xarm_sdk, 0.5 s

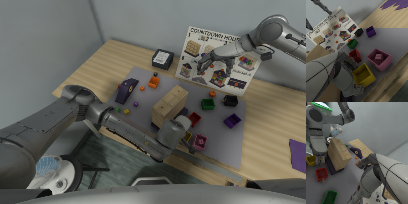R 573 -288 241, 0 0 -100, 26 96 0, 104, tips 9 -10 133, 25 112 135, 6 113 135, -11 113 131. L 381 -148 41, 0 1 -100, -79 61 0, 45, tips 13 -19 134, 26 -81 135, 7 -81 135, -11 -43 70. Base. Head -2 55. Camera 127 -5 687, 56 -2 -83, -3 -100 0
right.set_servo_cartesian([572.7, -288.0, 241.4, 179.9, -0.2, 164.7])
right.set_gripper_position(850)
right.move_thumb(8.7, -10.1, 133.0)
right.move_index(24.9, 112.4, 134.9)
right.move_middle(6.5, 112.8, 135.3)
right.move_ring(-11.4, 113.2, 131.3)
left.set_servo_cartesian([380.7, -148.2, 41.2, 179.9, 0.3, -127.8])
left.set_gripper_position(372)
left.move_thumb(13.4, -19.3, 133.9)
left.move_index(25.6, -80.8, 135.3)
left.move_middle(6.7, -80.8, 135.3)
left.move_ring(-10.7, -43.4, 69.7)
base.move(0.0, 0.0, 0.0)
head.move(-2.0, 55.5)

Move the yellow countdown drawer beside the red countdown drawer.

right.set_servo_cartesian([572.7, -288.1, 241.4, 179.9, -0.2, 164.7])
right.move_thumb(8.8, -9.9, 133.1)
right.move_index(24.9, 112.2, 134.9)
right.move_middle(6.5, 112.7, 135.4)
right.move_ring(-11.4, 113.0, 131.4)
left.set_servo_cartesian([383.9, -159.2, 76.0, 179.9, 0.3, -127.8])
left.set_gripper_position(244)
left.move_thumb(15.3, -42.0, 129.8)
left.move_index(24.6, -67.7, 133.3)
left.move_middle(6.6, -67.8, 132.3)
left.move_ring(-10.7, -43.9, 64.0)
